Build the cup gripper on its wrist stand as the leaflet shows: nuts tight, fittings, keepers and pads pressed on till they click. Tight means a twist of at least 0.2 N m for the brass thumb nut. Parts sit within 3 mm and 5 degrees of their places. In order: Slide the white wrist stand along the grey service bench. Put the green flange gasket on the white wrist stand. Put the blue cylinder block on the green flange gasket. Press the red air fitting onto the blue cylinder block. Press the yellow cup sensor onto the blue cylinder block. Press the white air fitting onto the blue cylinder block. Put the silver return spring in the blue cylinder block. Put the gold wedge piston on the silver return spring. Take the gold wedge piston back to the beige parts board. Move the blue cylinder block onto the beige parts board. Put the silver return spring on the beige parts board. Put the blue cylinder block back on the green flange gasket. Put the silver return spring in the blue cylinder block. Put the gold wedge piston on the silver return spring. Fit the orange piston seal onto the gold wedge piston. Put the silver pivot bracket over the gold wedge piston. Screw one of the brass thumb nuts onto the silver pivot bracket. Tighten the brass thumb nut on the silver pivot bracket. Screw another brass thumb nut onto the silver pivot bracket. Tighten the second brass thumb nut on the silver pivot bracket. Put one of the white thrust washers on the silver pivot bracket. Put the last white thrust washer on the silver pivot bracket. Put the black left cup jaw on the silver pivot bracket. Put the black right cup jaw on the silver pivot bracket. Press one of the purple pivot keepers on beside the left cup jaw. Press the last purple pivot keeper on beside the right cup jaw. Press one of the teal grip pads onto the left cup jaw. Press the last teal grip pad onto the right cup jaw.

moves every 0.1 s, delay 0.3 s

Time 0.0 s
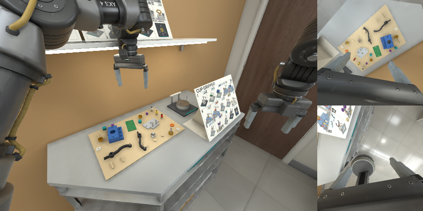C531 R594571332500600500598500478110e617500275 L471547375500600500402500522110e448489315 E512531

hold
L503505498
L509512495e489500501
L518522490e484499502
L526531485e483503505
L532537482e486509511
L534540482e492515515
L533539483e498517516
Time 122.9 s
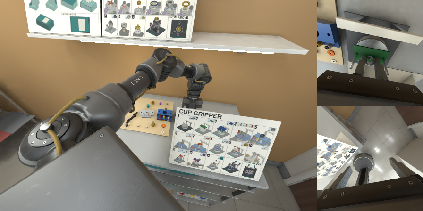C544 R633567269500600500572500430110e623496208 L548642375494596473598500480025e501550365 E544544

L490494479513500498500e472486512
L482496483511500497500
L471497494508500498500
L459499504506501499500
L451498512504501499500
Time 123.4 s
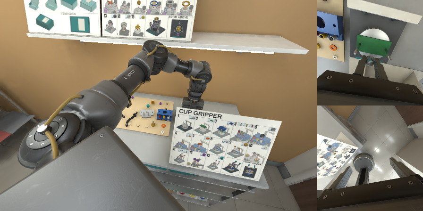C544 R633567269500600500572500430110e623496209 L545637368497599487598501481025e489544370 E544544

L447498515504501499500
L446498518506500499500
L447499520508501499500
L450498525510500499500e448496501
L452498530512500498500e448497498
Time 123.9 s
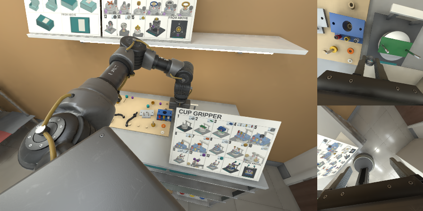C544 R633567269500600500572500430110e623496208 L523636371500600498598500480025e464542376 E544544

L453498534514500497500e448500495
L453499535515500497500
L455500537515500498500
L457502538515500498500
L460504541519500496500
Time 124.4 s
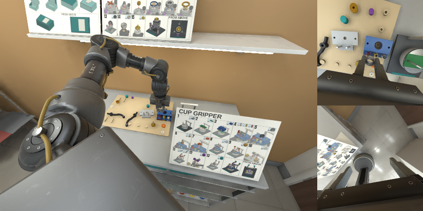C544 R633567269500600500572500430110e623496209 L498635386504598518598500479025e437542375 E544544

L462506543524500495500
L464508545527500494500
L466509545528500494500
L469510541526500494500
L475510534523500495500
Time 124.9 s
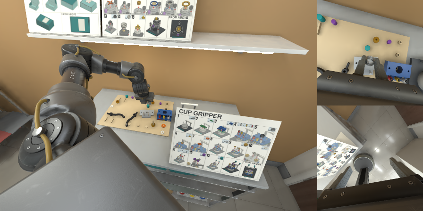C544 R633567269500600500572500430110e623496208 L477637407510587549598500479025e412551367 E544544

L482513524516500497500
L490518513
L497522505503501499500e505512502
L500523502e508513504
L500518500e508511504
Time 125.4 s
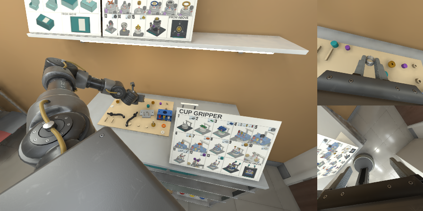C544 R633567269500600500572500430110e623496209 L465642424515564575598500480025e402557361 E544544

L501511500500500500500e506506503
hold
L501502499
hold
hold
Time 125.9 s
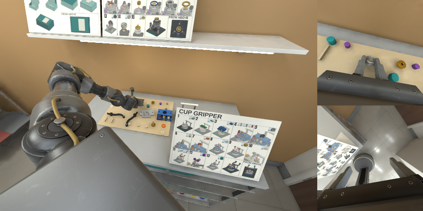C544 R633567269500600500572500430110e623496208 L464652425516562577598500479025e405562362 E544544

hold
L500502499
L500503499
L500503500
L500501500500500500515
L500500500500500500512
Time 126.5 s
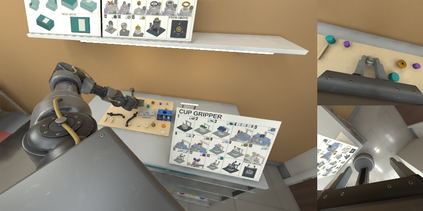C544 R633567269500600500572500430110e623496208 L464653425516562577598500479025e405563362 E544544

hold
hold
hold
hold
L500490500
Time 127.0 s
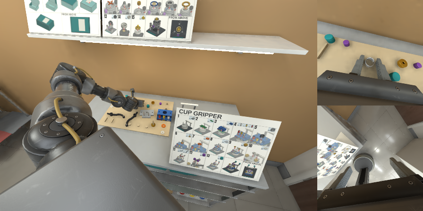C544 R633567269500600500572500430110e623496208 L464654425516562577598500479037e405563363 E544544

L502481499
L507478494496500500500
L516482488491500501500
L527487482486499503500
L536492476481499504500
L542494471478499505500
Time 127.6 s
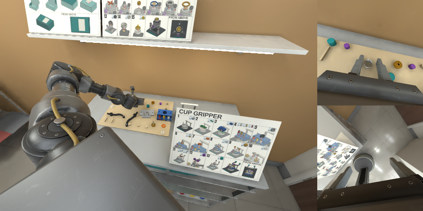C544 R633567269500600500572500430110e623496208 L465648424516564575598500479037e403561361 E544544

L544495468475499506500e555487528
L545497466474498506500e562485526
L545498465474498506540
L546501464474498506540
L546503464474498505540
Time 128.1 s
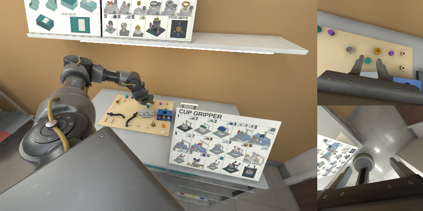C544 R633567269500600500572500430110e623496208 L483643411512585551598499479037e419556370 E544544

L539503470478499504540
L530502477483499503540
L520502484489500502527
L511501491494500501500e517496501
L504501496497500500500e507496500
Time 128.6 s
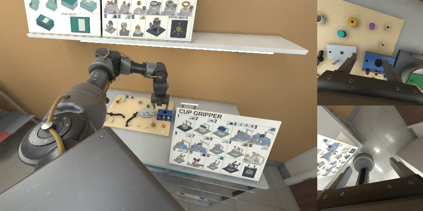C544 R633567269500600500572500430110e623496208 L504644394502599511598500482083e447553377 E544544

Le503495501
hold
hold
hold
hold
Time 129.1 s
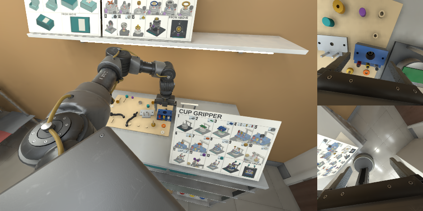C544 R633567269500600500572500430110e623496209 L510645390500600500598500483110e456552377 E544544

L500507500
L500514500
L499519500
L500518500
L500514499
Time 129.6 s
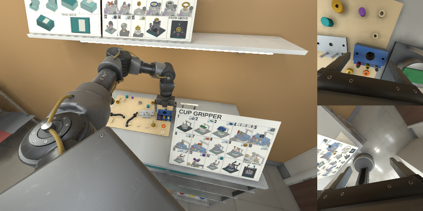C544 R633567269500600500572500430110e623496209 L510647390500600500598500483110e456553377 E544544

L500508499
L500504500
L500501500
hold
L500500500500500500460
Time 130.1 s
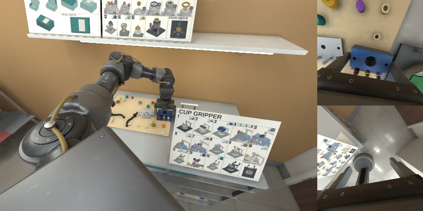C544 R633567269500600500572500430110e623496208 L510654390500600500598500483110e457557377 E544544

L500500500500500500460
L500499500500500500460
L500499500500500500460
L500499500500500500490
L500499500500500500490
L500499499500500500490
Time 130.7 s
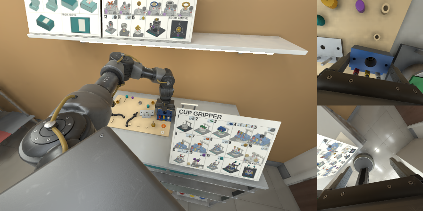C544 R633567269500600500572500430110e623496208 L510654390500600500598500483099e457558377 E544544

hold
hold
hold
L500499500
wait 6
L501489500
L501479500
L501470500
Re499500500 L499466498e498475500
L502466496e501473499
L506469492e503475499
L515470483e510475498
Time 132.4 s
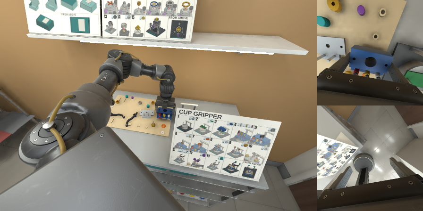C544 R633567269500600500572500430110e623496208 L510646390500600500598500483099e456551377 E544544

L524468475e519470496
L531470471e529470494
L536473472e532478494
L542483477e539488493
L548492483e546496491
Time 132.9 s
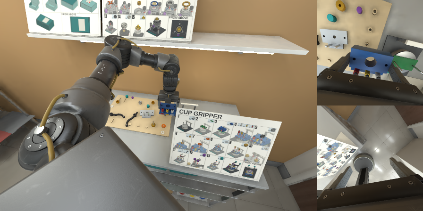C544 R633567269500600500572500430110e623496208 L516632384500600500599500483099e460540376 E544544

L549499493e548500489
L545501500e544502488
L533501503
L521501503
L510502502
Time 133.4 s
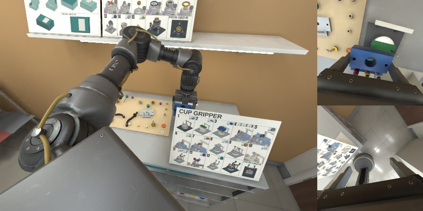C544 R633567269500600500572500430110e623496208 L540625374500600500598500483099e485535370 E544544

L504504501
hold
L500500500
hold
hold
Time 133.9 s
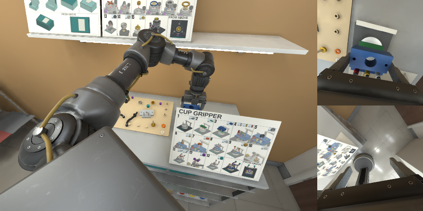C544 R633567269500600500572500430110e623496208 L548627375500600500599500483099e491537368 E544544

hold
hold
hold
L500500499
L500502499
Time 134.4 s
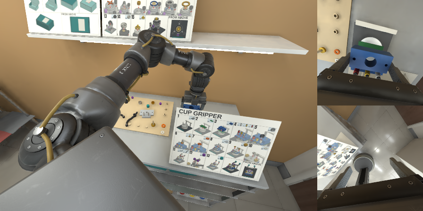C544 R633567269500600500572500430110e623496208 L548627375500600500598500483099e491537368 E544544

L499504499
L499504500
L499504500
L500504499
L500504499
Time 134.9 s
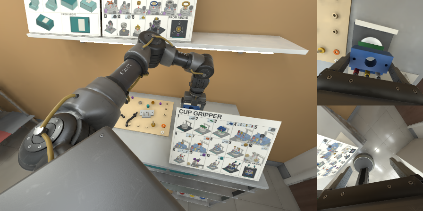C544 R633567269500600500572500430110e623496208 L548629375500600500598500483099e491537369 E544544

L500504499
L500504499
L500504499
L500504500
L499505500
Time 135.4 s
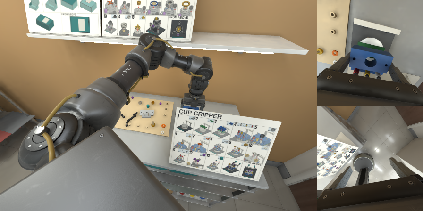C544 R633567269500600500572500430110e623496208 L548632375500600500598500483099e491539369 E544544

L499507500
L499510500
L500500501500500500500
L500499501499500500500
hold
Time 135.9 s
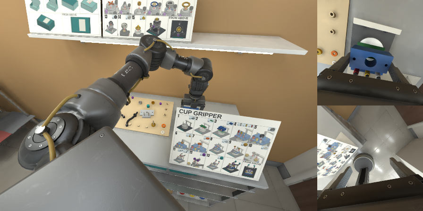C544 R633567269500600500572500430110e623496209 L548633376500600501598500483099e492541369 E544544

hold
hold
hold
hold
L499500499
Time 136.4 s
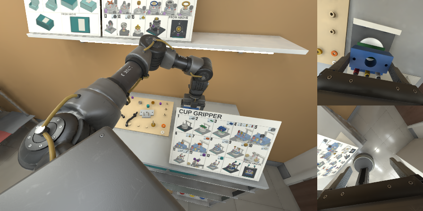C544 R633567269500600500572500430110e623496209 L548633375500600500599500483099e492540369 E544544

hold
L499502499499500500500
L499504499
L500504500
L500503500
L500503499
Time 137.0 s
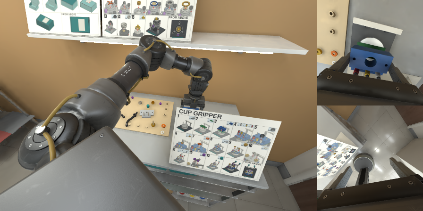C544 R633567269500600500572500430110e623496208 L548634375500600500598500483099e491541369 E544544

L500503499
L500504500
L500504500
L500504500
L500504499
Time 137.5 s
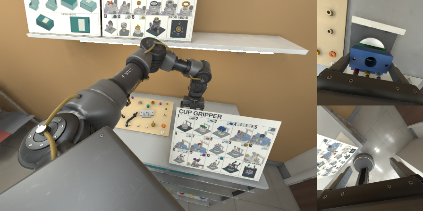C544 R633567269500600500572500430110e623496208 L548636375500600499599500483099e492543369 E544544

L500504499
L499504499
L499503500
L499503500
L500504499
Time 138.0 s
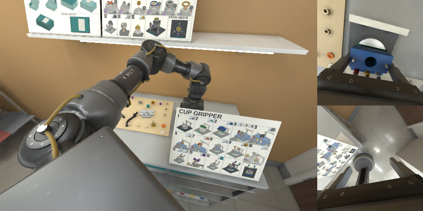C544 R633567269500600500572500430110e623496208 L548639375500600499599500483099e492545369 E544544

L500504499
L500503500
L500501500
L500501500
L500502500500500500514
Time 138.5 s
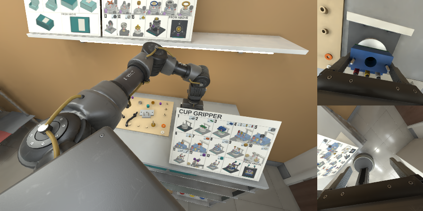C544 R633567269500600500572500430110e623496208 L548642375500600500599500483099e493547369 E544544

hold
hold
hold
hold
hold
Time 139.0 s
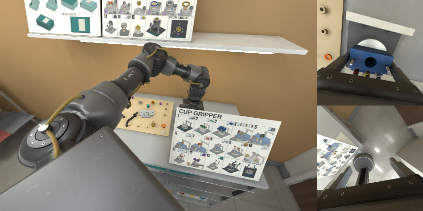C544 R633567269500600500572500430110e623496209 L548643375500600500599500483110e493547369 E544544

L499490499
L499480500
L500471500
L499468499
L492472500502499500500
L483480501505499499500
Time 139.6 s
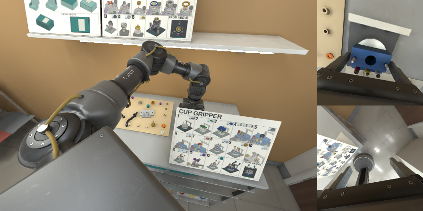C544 R633567269500600500572500430110e623496208 L548639375500600500599500483110e492545369 E544544

L468490504509499498500e467487509
L455496505511499498500
L446500507507498498500
L444502509502498499500
L445505513499498500500
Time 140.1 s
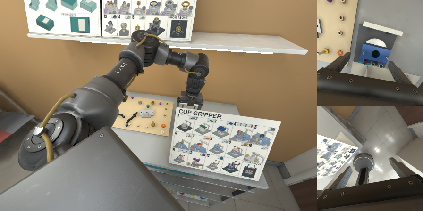C544 R633567269500600500572500430110e623496209 L541627376502600507599499484110e483536372 E544544

L447509516498498501460
L448513520497498501460
L450515523498498501460e453510499
L451515526498498501460e459508497
L454515529498498500460e463507495
